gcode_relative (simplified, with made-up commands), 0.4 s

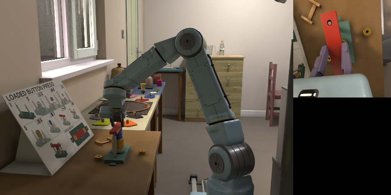R 471 -267 140, 0 -53 -84, -100 0 0, 29. Camera 216 930 491, 12 -97 -19, -99 -12 -1

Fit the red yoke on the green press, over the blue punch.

G91 G1 X-0.1 Y0.0 Z-10.3 A0.0 B0.0 C0.0 S21.2
